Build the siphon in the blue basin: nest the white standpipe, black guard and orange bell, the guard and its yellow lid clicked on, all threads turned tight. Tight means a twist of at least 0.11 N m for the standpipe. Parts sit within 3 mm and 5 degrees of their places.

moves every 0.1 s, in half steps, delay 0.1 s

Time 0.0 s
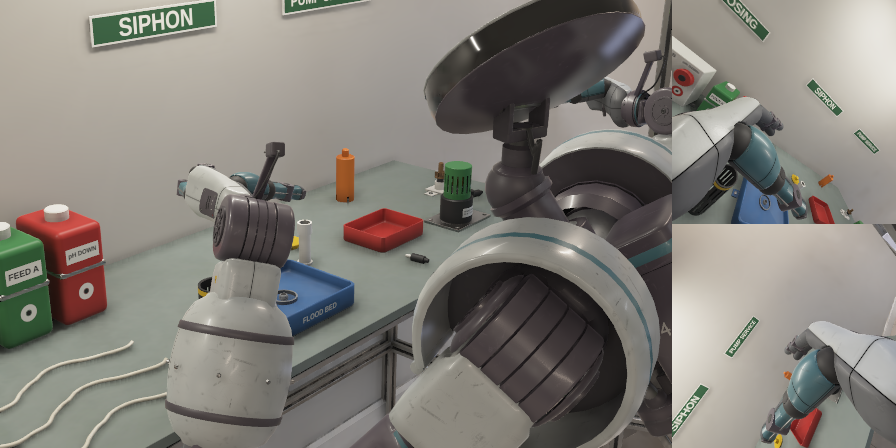C521 R596604684402512514515502599119t521486652i530630654m506630655e642707611 L470611577535523591593505463119t521513652i530370654m506370654e467702462

hold
B496499502
B487496506
B474492511
B462488516
B451484521
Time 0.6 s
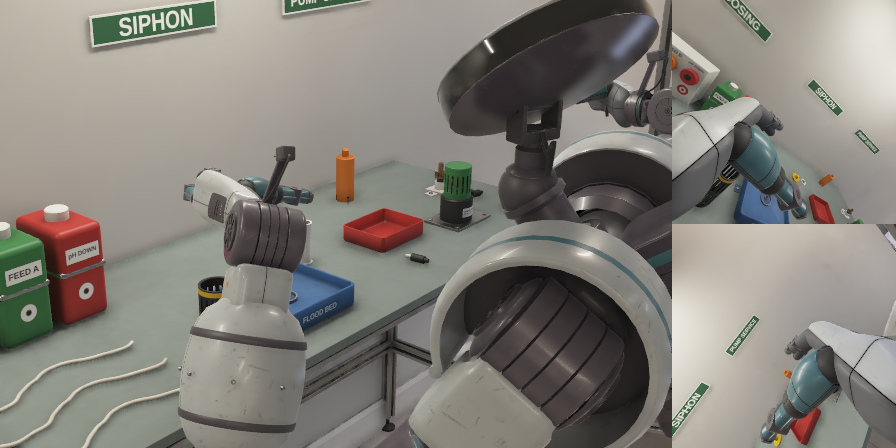C521 R598604683401512512513502599119t521486652i530630654m506630655e646707611 L474612573534523591593505465119t521513652i530370654m506370654e473702459

B443481525
B439480527
B439480527
B441480526
B445482524
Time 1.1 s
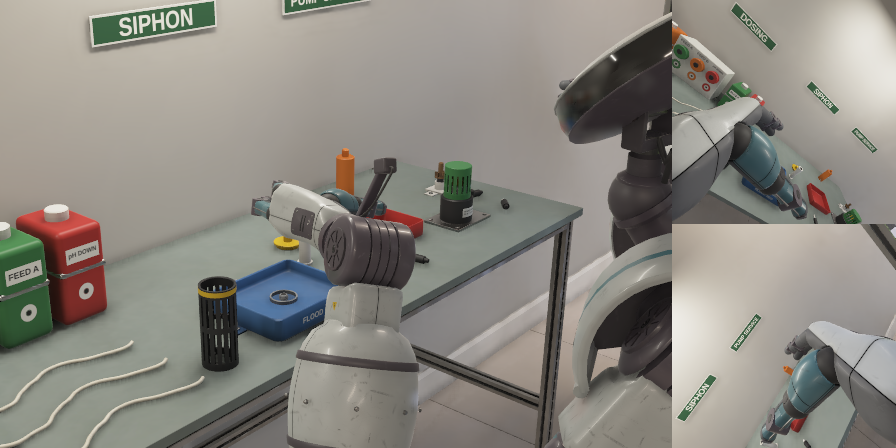C521 R615604678401511502503502600119t521486652i530630654m506630655e670707611 L503611557524523594596506474119t521513652i530370654m506370654e514702443

B453484521
B463488516
B475492511
B488497505
hold
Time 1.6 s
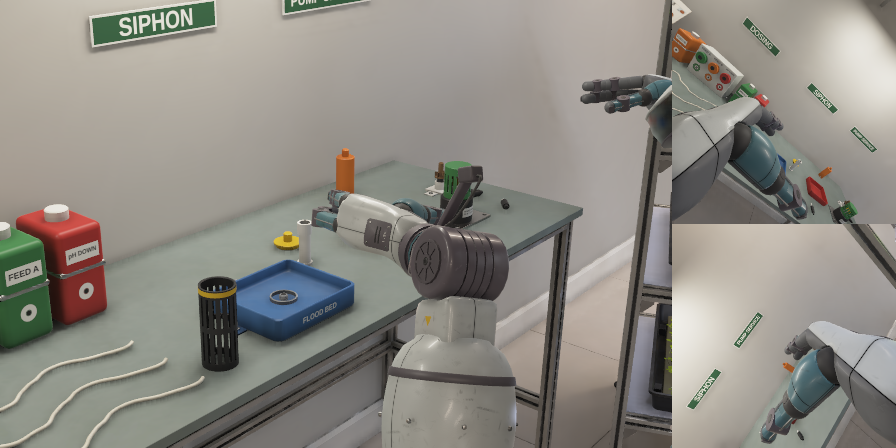C521 R624604677401511497497502600119t521486652i530630654m506630655e681707613 L518611550519523596598506480119t521514652i530370654m506370654e534702436

hold
hold
hold
hold
hold
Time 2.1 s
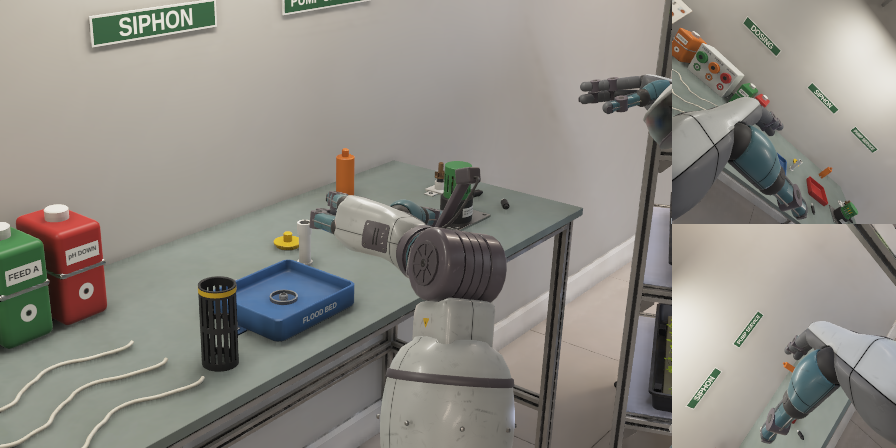C521 R623604677401511497497502600119t521486652i530630654m506630655e681707613 L517611550519523595598505479119t521514652i530370654m506370654e534702436

hold
R483506501504496495500t500501500i500499500m500499500
R465512501509490492500t500504501i500496501m500496500
R445518502515484489500t500507501i500493501m500492500
R432522502517480486500t500509501i500491501m500490500
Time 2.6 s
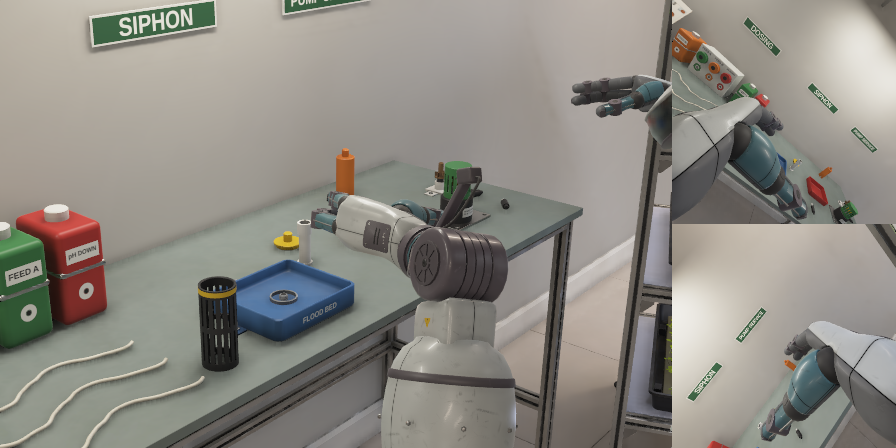C521 R618606677401515493493498600118t521489653i530627654m506628654e681707613 L517611550519523596598505479119t521514652i530370654m506370654e534702436

R421524503520478483500t500511500i500490500m500489500
R416526502521476481500t500511500i500490500m500489500
R414526502523476483500t500511500i500490500m500489500
R414526502523476483500t500510500i500490500m500489500e491482529
R414526502523476483500t500506500i500489500m500489500e490476533
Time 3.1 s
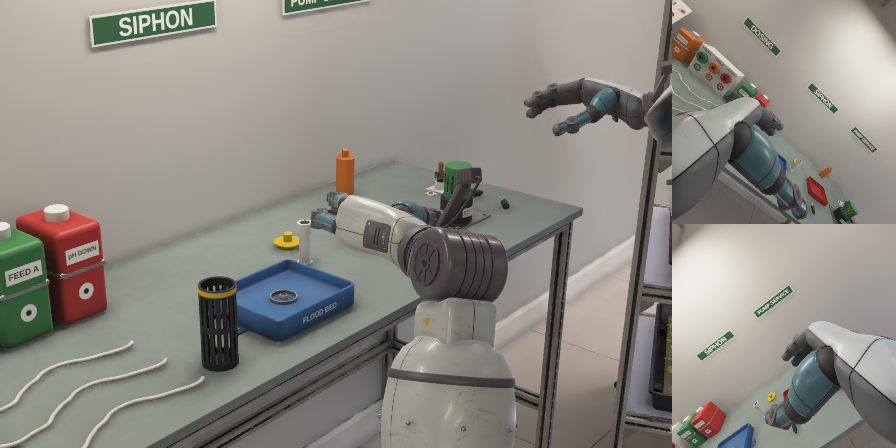C521 R597613677408533477471482594084t522506653i530610655m506610654e681704617 L517611550519523596598505479119t521514652i530370654m506370654e534702436

R411524502521476481500t500504500i500497500m500495500e494470537
R412524500523476483500t500504500i500497500m500496500e494466540
R412524500524476481500t500504500i500498500e492462543
R412526500524476481500i500498500e492458546
R412524500523476483500t501514499i500490499m500495499
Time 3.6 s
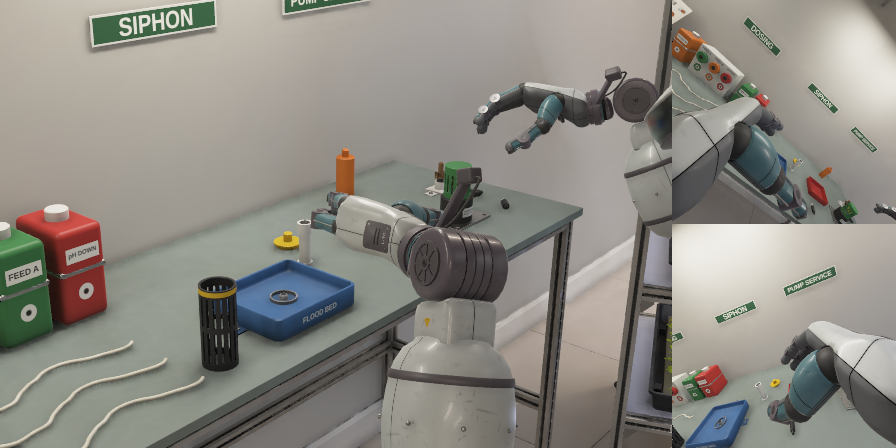C521 R573621677424555466444471578067t522513653i530602655m506601655e678693630 L517611550519523596598506479119t521514652i530370654m506370654e534702436

R412526500521476481500t500501500i500499500m500499500
R412524500521478481500m500501500
R411524499523478483500
R411524499523476483500i500502500
R411526499523476483500
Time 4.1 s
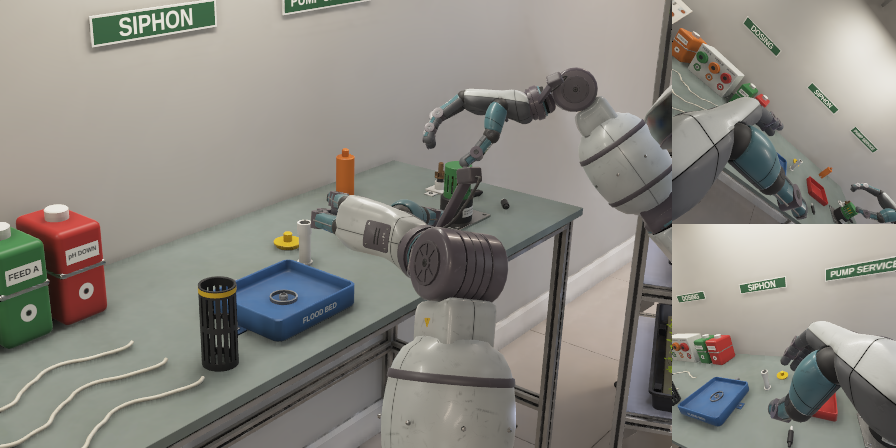C521 R553628676440572464426468559065t521515653i530600655m506601654e676681640 L517611550519523596598505479119t521514652i530370654m506370654e534702436

R411526499523476483500
R409526498523476483500
R412524498523478483500
R420524497522480484500
R429520496519482487500
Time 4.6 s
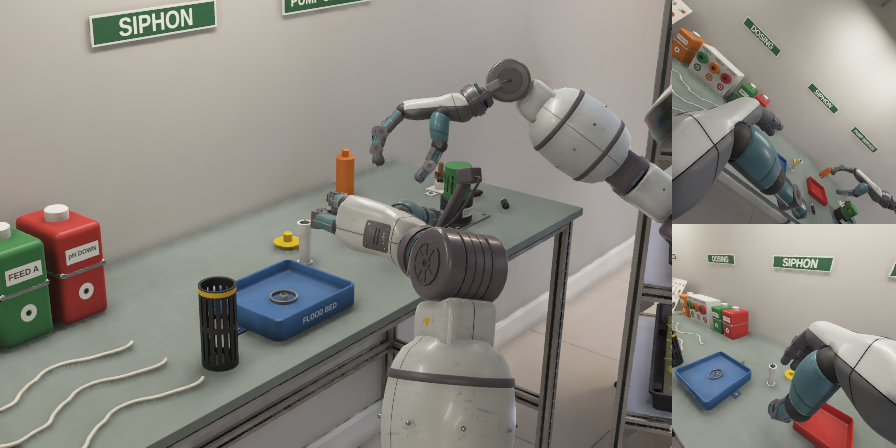C521 R531636676461587469410473535066t521515653i530601655m506601654e669659655 L517611550519523596598505480119t521514652i530370654m506370654e534702436

R438518499516484490500
R450514499514486493500e476420524
R460512500511490494500e478446516
R467510501508492494500e461486508
R466512500508492494500e443526501
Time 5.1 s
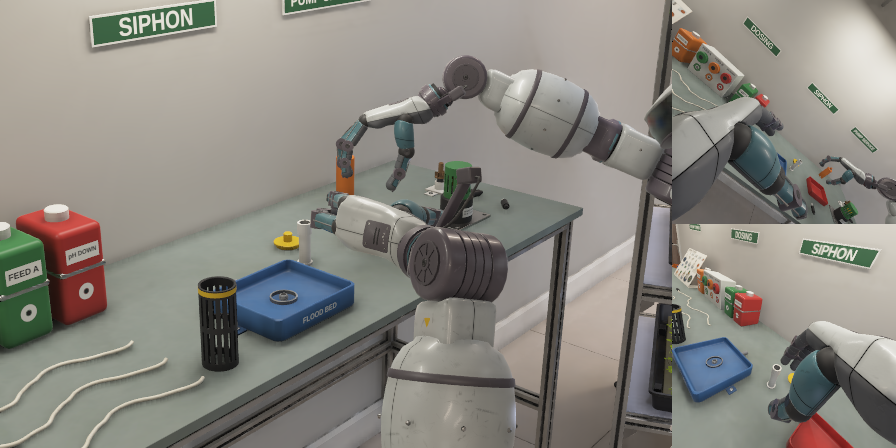C521 R517641676474594476404478518066t521515653i530601655m506601654e659637663 L517611549519523596598505479119t521514652i530370654m506370654e534702436

R460514500511490494500e425548495
R449518498514486491500e399562489
R439520494516484488500e375564482
R427526492519480484500e368548478
R419530493520478483500
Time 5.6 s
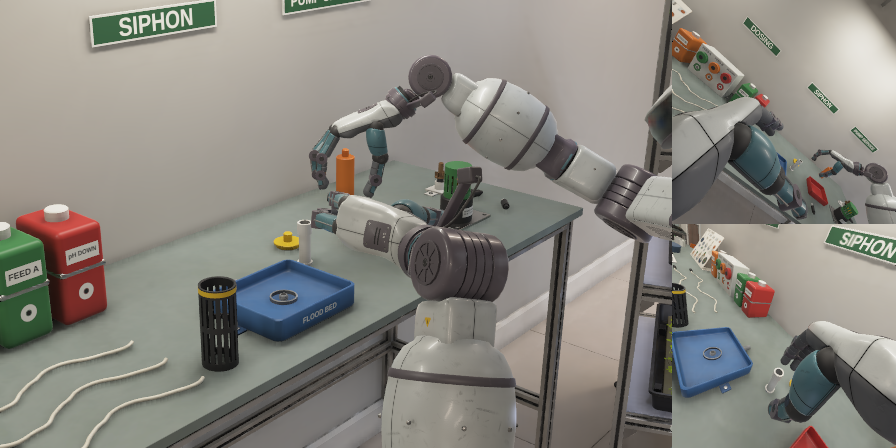C521 R506646676484597484401485506066t521515653i530601655m506601654e639649661 L517611550519523595598505479119t521514652i530370654m506370654e534702436

R420530494522478484500
R431526493520480486500
R447522497516484488500
R462514498512490492500
R479510500508494497500
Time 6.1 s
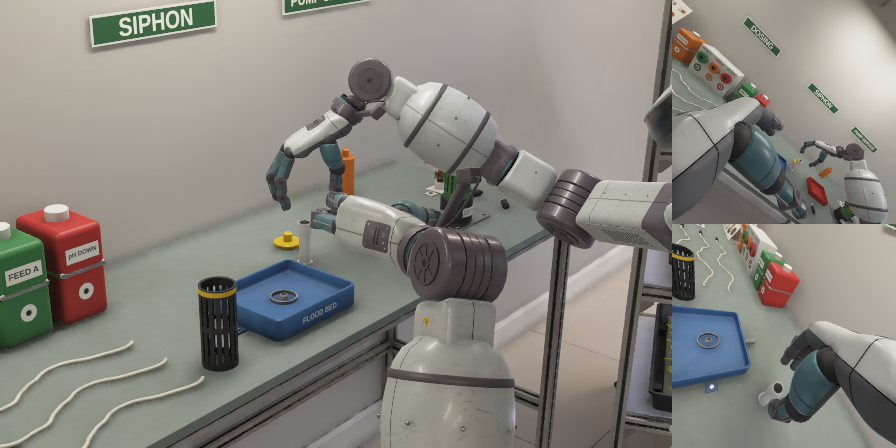C521 R488653675500600498401499486066t521515653i530601655m506601654e609649655 L517611550519523596598505479119t521514652i530370654m506370654e534702436

hold
R499500502
hold
hold
R503518503t500504500i500497500m500497500
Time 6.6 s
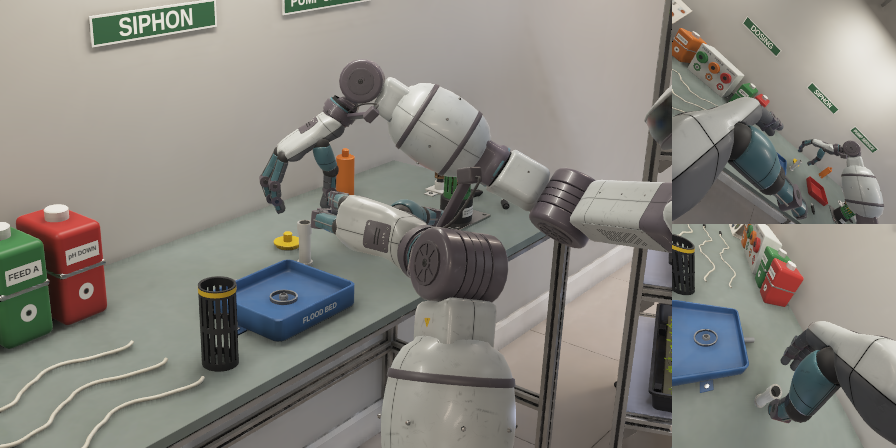C521 R487654675500600500401500485066t521515653i530601655m506601654e608649655 L517611550519523595598505479119t521514652i530370654m506370654e534702436

R506536508t500506500i500495500m500495500
R506548508
R503548505t500504500i500495500m500495500
R500540500t500504500i500495500m500495500
R498530499i500494500m500495500
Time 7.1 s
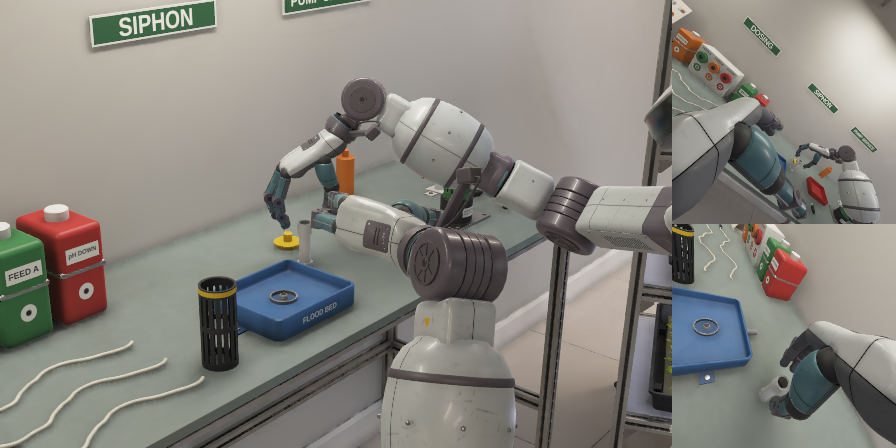C521 R488663677500600500401500485054t522521653i530595655m506595654e611653655 L517611550519523595598505479119t521514652i530370654m506370654e534702436

R500516500t500504500i500494500m500495500
Rt500504500i500494500m500495500
R500500500t500504500i500494500m500495500
Rt500504500i500494500m500495500
Rt500504500i500494500m500495500
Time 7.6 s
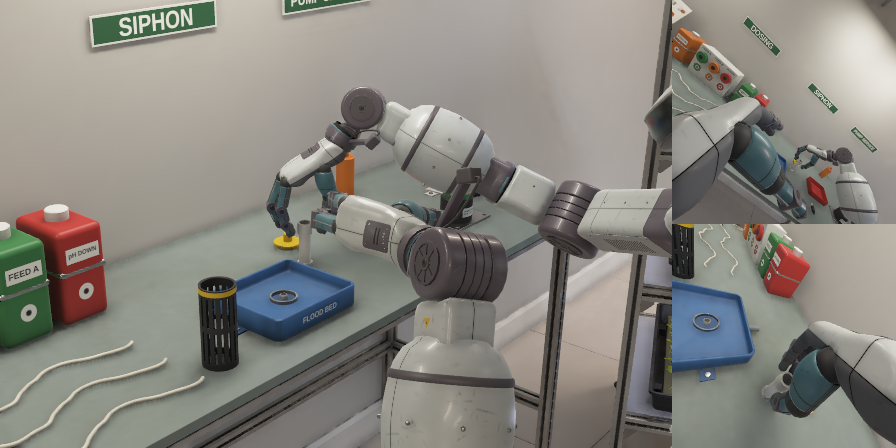C521 R488666677500600500401500485038t522527653i530585655m506586654e612655655 L517611550519523595598505479119t521514652i530370654m506370654e534702436

Rt499504500i500494500m500495500
Rt499504500i500494500m500495500
Rt500505500i500494500m500495500
Rt500505500i500494500m500495500
Rt500505500i500493500m500495500
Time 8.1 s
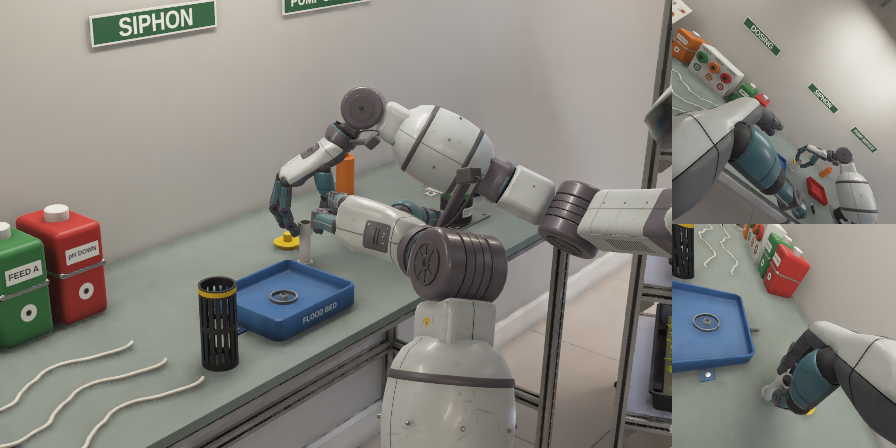C521 R488666677500600500401500485024t521533653i530576655m506578654e612655655 L517611550519523595598505479119t521514652i530370654m506370654e534703436

Rt500500499i500499499m500495500
Rm500495500
Rt501500500i500500499m500495500
Rt501508499i500494499m500500499
Rt501519496i500487497m500497498
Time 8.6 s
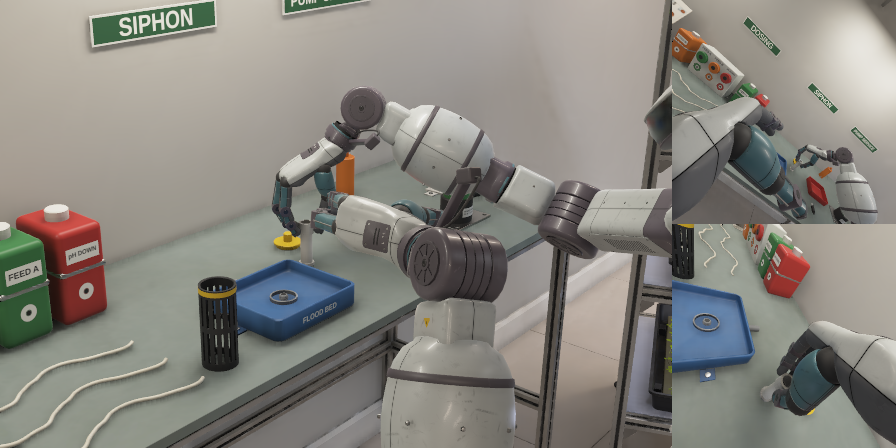C521 R488666677500600500401500485022t521531653i530575655m506573655e612655655 L517611550519523595598505479119t521514652i530370654m506370654e534703436

Rt502527492i500483494m500495496
Rt502521494i499486495m500494497
hold
R500498500t503519495
R500486500
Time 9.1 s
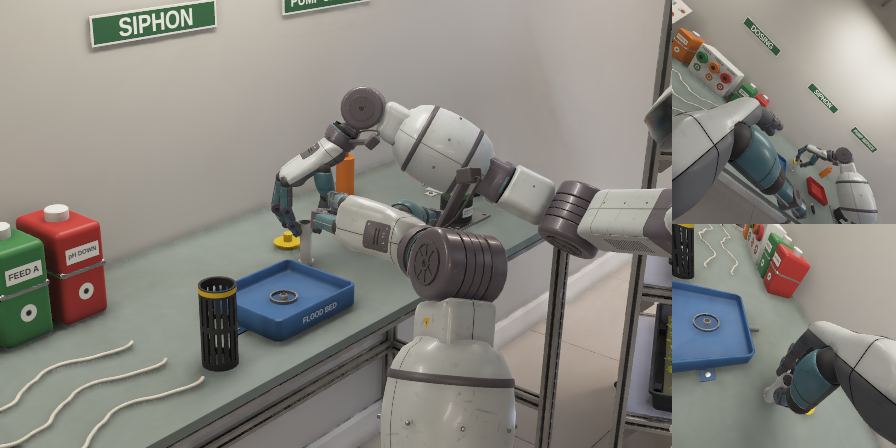C521 R488666677500600500401500485018t520535653i530573655m505574654e612655655 L517611550519523595598505479119t521514652i530370654m506370654e534703436

R500470497
R499450492
R499436483
R493426462500498500500
R489430440
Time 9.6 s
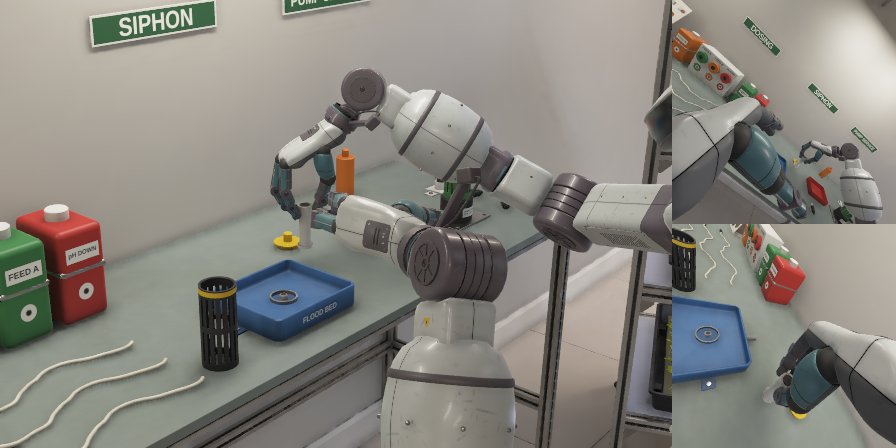C521 R487655674500600500401500485018t520535653i530573655m505573654e610651655 L517611550519523596598505479119t521514652i530370654m506370654e534703436

R486446419
R485466405t504521494i500485494
R483490398498498499500t504524493i500483494m501493498
R483504398t504526492i499481493m501493497e484514488
R483518401500498500500t504528491i499481492
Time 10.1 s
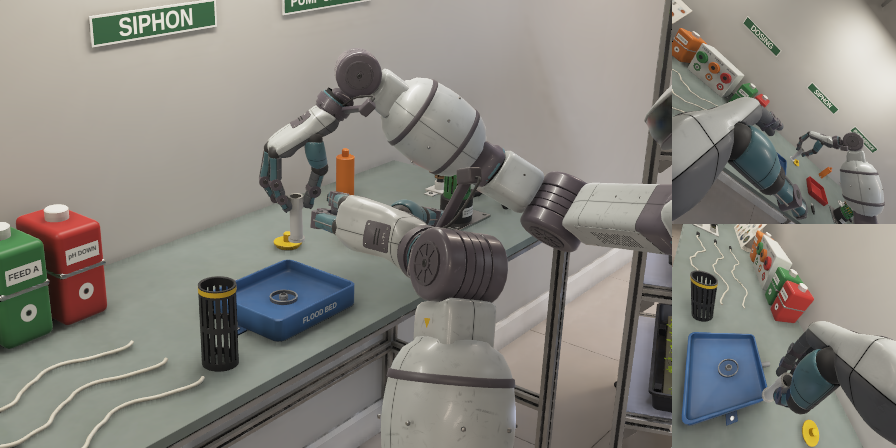C521 R483645651500600500401500484018t520535653i531573655m506573654e604650653 L517611550519523596598505479119t521514652i530370654m506370654e534703436

R485528402500498500500m500492496
R486532416
R490530433
R492526451498498499500
R496520468t504521494i498486495m501495498
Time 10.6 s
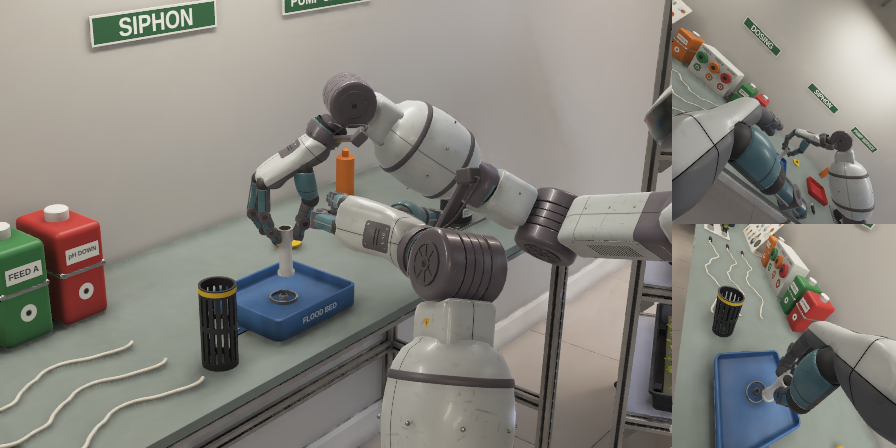C521 R480652629500600501401500483017t520535653i531572654m505573654e600656650 L517611550519523595598505479119t521514652i530370654m506370654e534702436

R498510485t504519495i498487495
R498504496499500502500
hold
hold
R500506500497500500500
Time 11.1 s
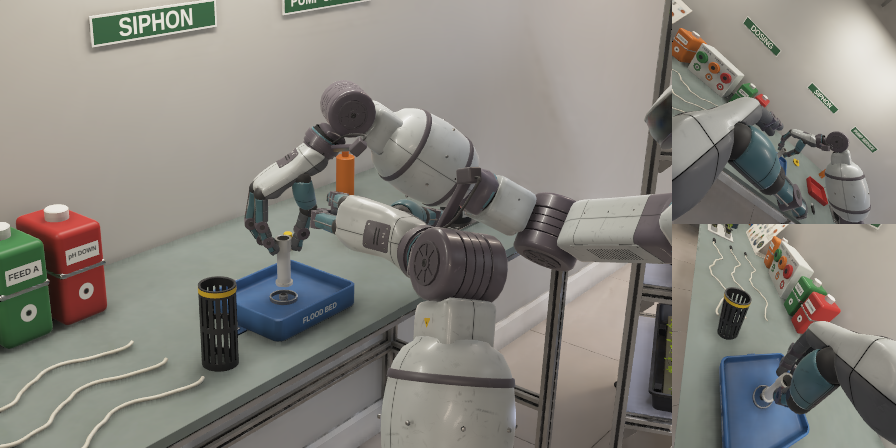C521 R480654627500600500402500482018t521535653i530573655m506573654e600658648 L517611550519523595598505479119t521514652i530370654m506370654e534702436

R499512502496500502500
R499518502496500502500
R499520502
R500518500
R500512500
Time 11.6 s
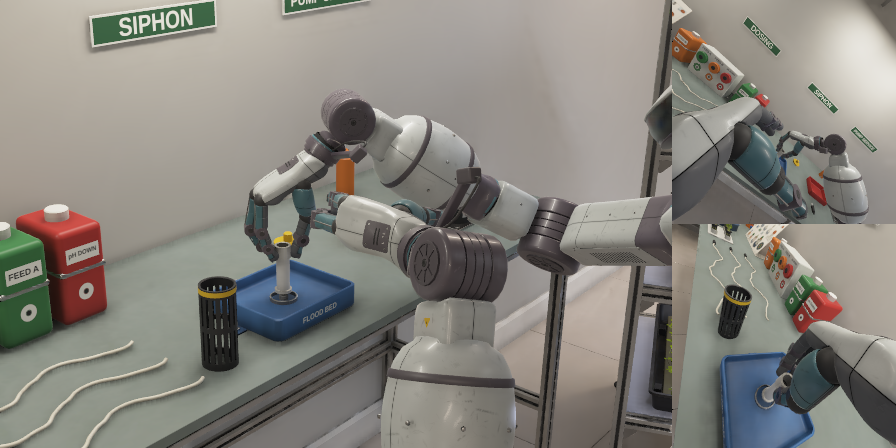C521 R479658627499600497402499482018t521535653i530573655m506573654e601660648 L517611550519523595598505479119t521514652i530370654m506370654e534702436

R500506500
hold
hold
hold
R500502500
R500504500
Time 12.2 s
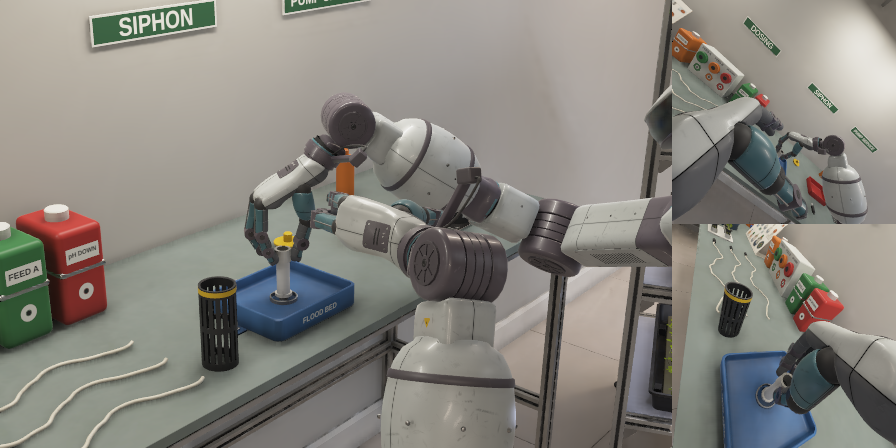C521 R479659627499600497402499482018t521535653i530573655m506573654e602661648 L517611550519523595598505479119t521514652i530370654m506370654e534702436

R500504500500516500500
R499506502498546499500t504523493i499484494
R499506502500568497500t504525492i499482493m500494498
R499504502500576497500t504528491i499480492m500493497
R499504502500578497500
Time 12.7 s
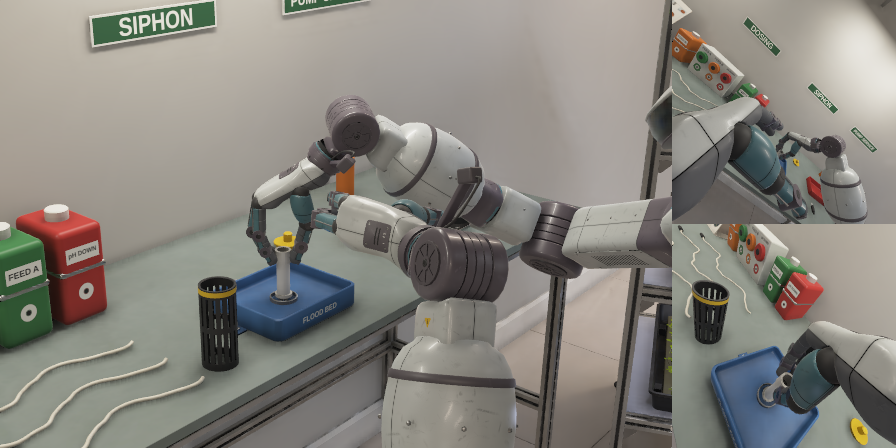C521 R479660627499600497403500523017t521535653i530573655m506573654e601662647 L517611549519523596598505479119t521514652i530370654m506370654e534702436

R499504502500580497500
R499504502501578496500
R499506502501578496500
R499506502501578496500
R500504500503562497500
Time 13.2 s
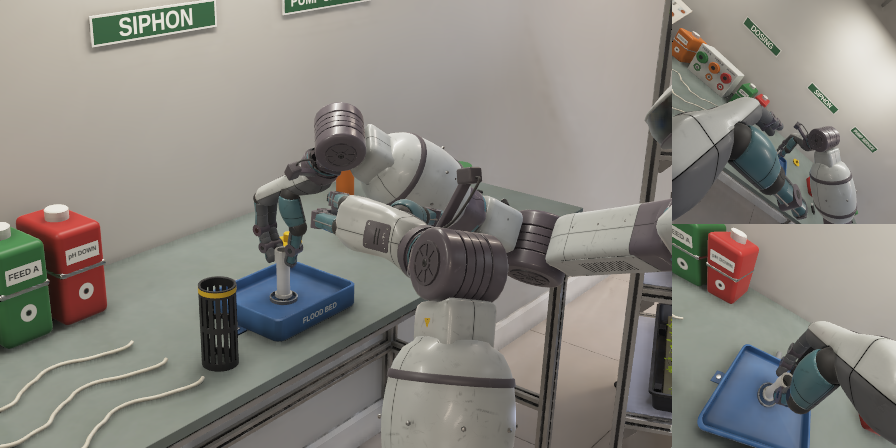C521 R479660627498600496435502576017t520535653i530573655m505573654e592664642 L517611550519523596598505479119t521514652i530370654m506370654e534702436

R500504500503532497500
hold
hold
hold
R509504505t503514497i499490497m500497499
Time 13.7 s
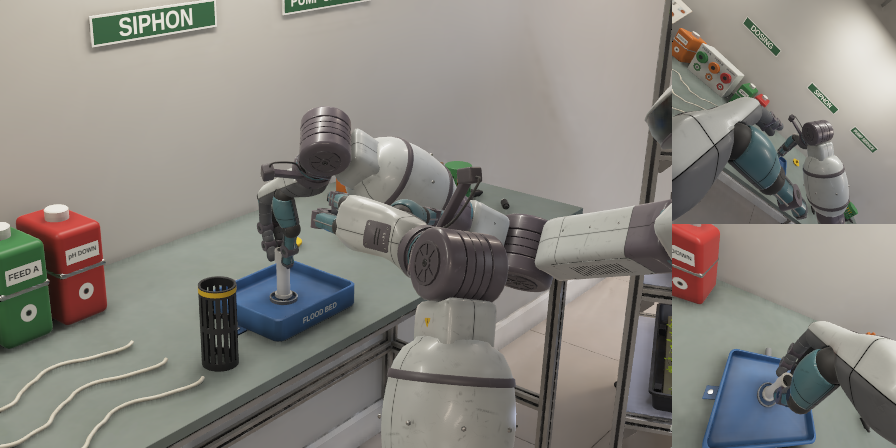C521 R479660627498600497452502588017t520535653i530573654m505573654e585664638 L517611550519523595598505479119t521514652i530370654m506370654e534702436

R516504512t500499500i500499500m500499500
R521504521i500500499m500501500
R522504532i500500499
R514500536501500498500t498501499m500503500
R501498530i500501500
